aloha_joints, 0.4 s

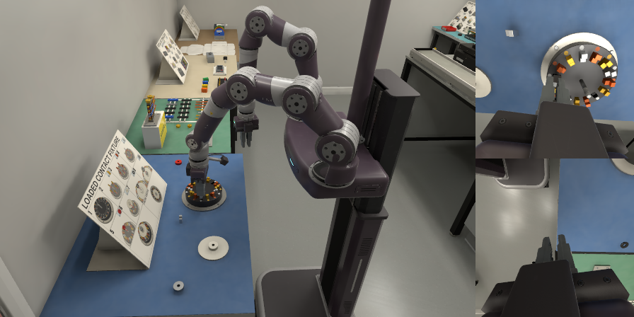R joints 19 12 43 123 2 2 -122, 276 -263 121, 0 0 -100, 98 19 0, 14. L joints -27 44 32 73 0 30 19, 458 -13 74, 1 -1 -100, -13 -99 0, 7. Torso joints 833. Base. Camera 374 963 877, -4 -83 -56, -100 5 0
[-0.468, 0.777, 0.553, 1.275, 0.002, 0.526, 0.340, 0.08, 0.333, 0.210, 0.745, 2.151, 0.042, 0.040, -2.137, 0.15, 0.833, 0.000, 0.000, 0.000]

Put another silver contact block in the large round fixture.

[-0.469, 0.796, 0.557, 1.264, 0.002, 0.512, 0.341, 0.00, 0.334, 0.210, 0.745, 2.150, 0.042, 0.040, -2.137, 0.15, 0.833, 0.000, 0.000, 0.000]
